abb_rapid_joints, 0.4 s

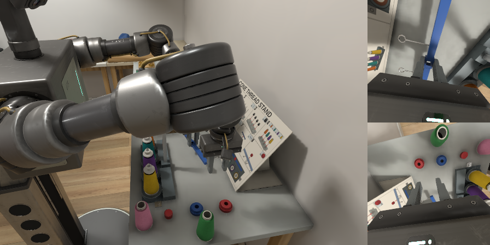R joints 118 29 -124 107 -65 18 -102, 519 -241 182, 0 0 -100, -100 6 0, 36. L joints 99 -1 -119 84 -62 11 -87, 529 30 59, 0 0 -100, -99 -14 0, 21. Torso joints 697. Base. Camera 291 -661 675, 22 79 -57, 96 -27 1
T_ROB_R: MoveAbsJ [118.1,28.8,-123.9,106.6,-64.7,18.0,-102.3], vmax, fine, tool0;
T_ROB_R: g_MoveTo 35.6;
T_ROB_L: MoveAbsJ [98.5,-0.6,-118.6,84.2,-62.3,11.3,-86.7], vmax, fine, tool0;
T_ROB_L: g_MoveTo 21.4;
Set_torso [697.2];
Set_base [0.0,0.0,0.0];

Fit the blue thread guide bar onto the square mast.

T_ROB_L: MoveAbsJ [100.3,1.5,-113.3,87.7,-67.4,11.1,-67.6], vmax, fine, tool0;
T_ROB_L: g_MoveTo 0.0;
